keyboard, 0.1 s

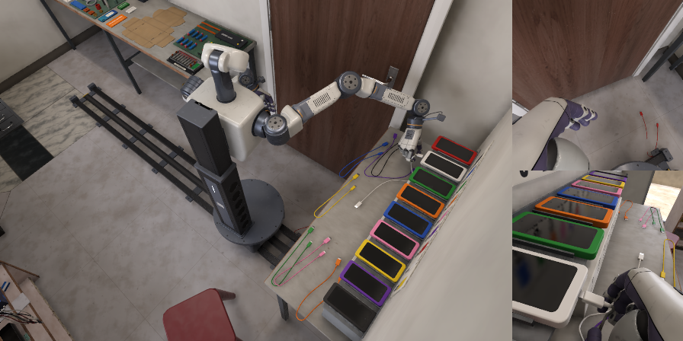R 572 1221 805, 34 88 -33, -70 0 -72, 9, tips 17 30 107, 18 65 108, 6 43 73, -10 40 63, -22 39 57. L -78 1320 1237, 6 74 -67, -68 -46 -57, 96, tips 15 12 123, 21 -106 124, 4 -106 125, -13 -107 122, -28 -104 102. Base. Camera 2104, -9 84 54, 99 10 0

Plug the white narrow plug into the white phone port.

R> a2 r3 s1 k1 q1 l1 ring 0 0 1
